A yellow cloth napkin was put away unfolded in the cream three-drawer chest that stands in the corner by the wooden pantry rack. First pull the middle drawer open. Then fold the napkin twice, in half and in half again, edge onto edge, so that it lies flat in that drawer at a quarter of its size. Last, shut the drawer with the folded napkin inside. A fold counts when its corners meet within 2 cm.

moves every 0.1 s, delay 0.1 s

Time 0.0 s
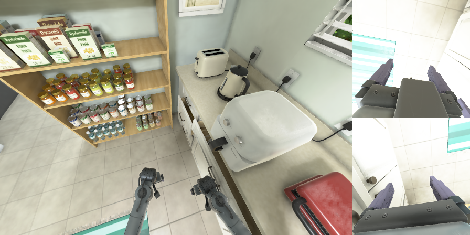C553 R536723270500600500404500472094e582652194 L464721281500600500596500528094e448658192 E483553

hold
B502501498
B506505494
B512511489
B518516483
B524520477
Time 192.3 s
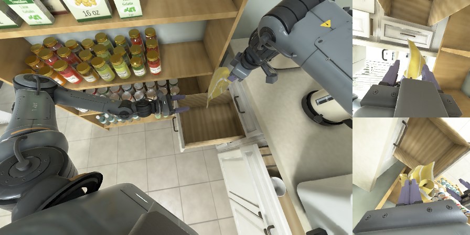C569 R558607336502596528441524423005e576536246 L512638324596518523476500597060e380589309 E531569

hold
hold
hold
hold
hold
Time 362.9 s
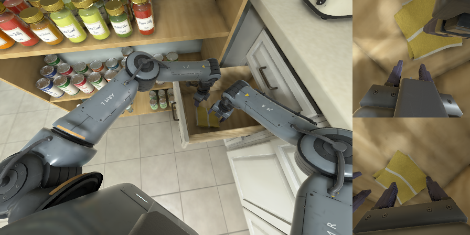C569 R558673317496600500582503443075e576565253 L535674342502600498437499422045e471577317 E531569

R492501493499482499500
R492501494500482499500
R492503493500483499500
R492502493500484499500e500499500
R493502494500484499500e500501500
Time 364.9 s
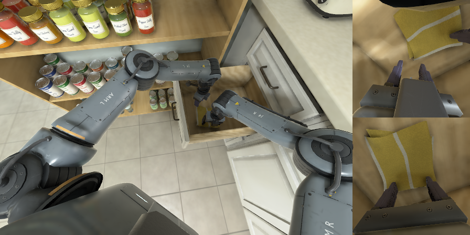C569 R551680307500600499600500490075e577567253 L535674342502600498437499422045e471576317 E531569

R499503494
R499504494
R499505494
R499505494
R500505495
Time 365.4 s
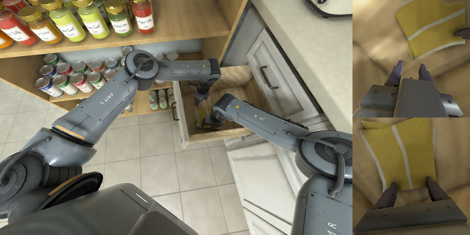C569 R550682304500600499600500490075e579568252 L535674342502600498437499422045e471576317 E531569

R500505496
R499505497
R499504498
R500503499
hold
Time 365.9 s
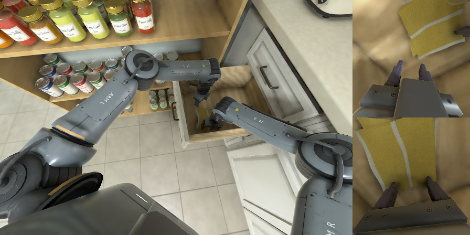C569 R550684302500600499600500490075e579569251 L535674342502600498437499422045e471576317 E531569

hold
hold
L499502500500497500525
L499503501501494501500
L498506503501489502500
L498508503502485502500
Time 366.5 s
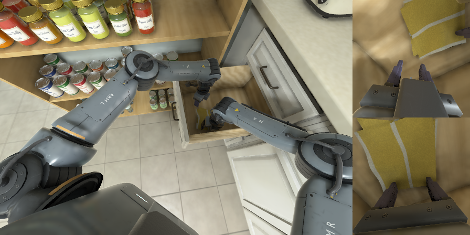C569 R550684302500600499600500490075e579569251 L535674343501600499443500418045e472577317 E531569

L497510504503484502500
L496510504503483503500
L497509503502484503500
L498509502502487502500
L498509502502491501500
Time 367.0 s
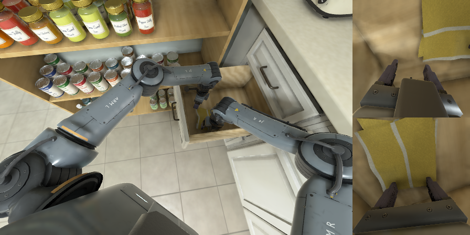C569 R550684302500600499600500490075e579569251 L533680345496600503472502404070e475582314 E531569

L499510501501495501500
L500509499
L501507498
L500505499
L499504498
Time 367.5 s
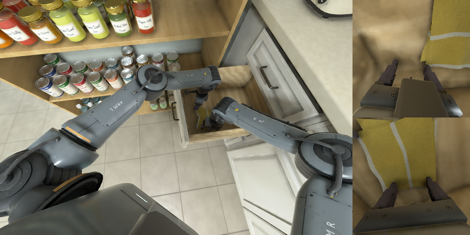C569 R550684302500600499600500490075e579569251 L533684345495600504477502403070e477585312 E531569

L499502496
L499502494
L499502492
L499502491
L498502491
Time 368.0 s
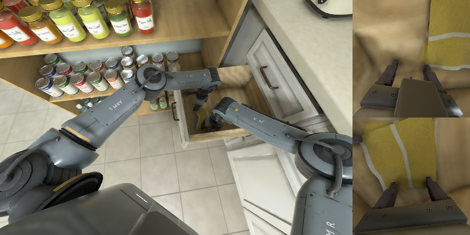C569 R550684302500600499600500490075e579569251 L533684343495600504477502403070e475585313 E531569

L498502490
L499502491
L499502492
L499502493
L498502495
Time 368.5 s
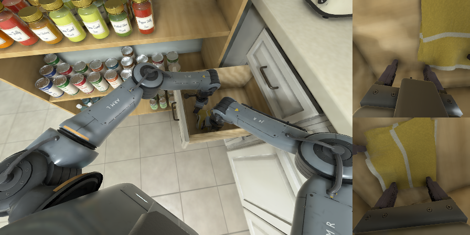C569 R550684302500600499600500490075e579569251 L533684338495600504477502403070e473585315 E531569

hold
L499502498
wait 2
R500500499
R500498499
R500496499
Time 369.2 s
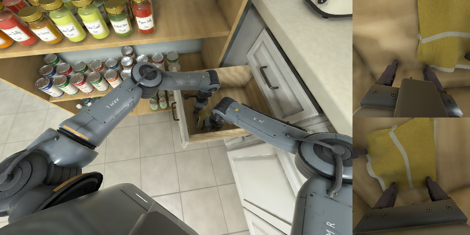C569 R550684302500600499600500490075e579569251 L533684338495600503477502403070e473585315 E531569

R499495499
R499494499
R500493498
R500492498
R500491498
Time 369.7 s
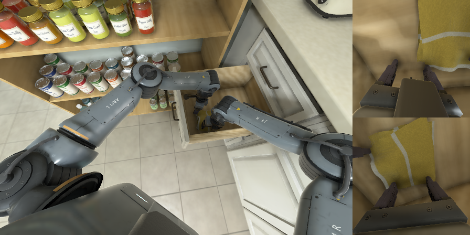C569 R550680302500600499600500490075e580566250 L533684338495600503477502403070e473585315 E531569

R500489499
R500488499e501489499
R499490500e499490500
R499494500
R500498499
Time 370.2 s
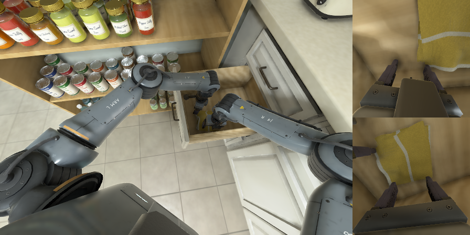C569 R550675302500600499600500490075e581563250 L533685338495600503477502403070e473585315 E531569

hold
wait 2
L500502499
L501502499
L502502499
L504502500
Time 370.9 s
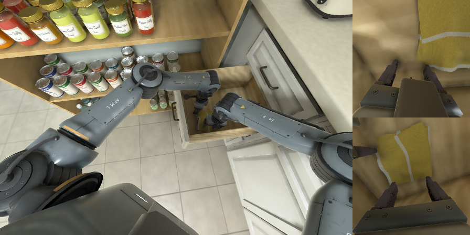C569 R550675302500600499600500490075e581562250 L533685338495600503477502403070e473585315 E531569

R500500500 L505502500
L505502501
L504502501
L504502501
hold
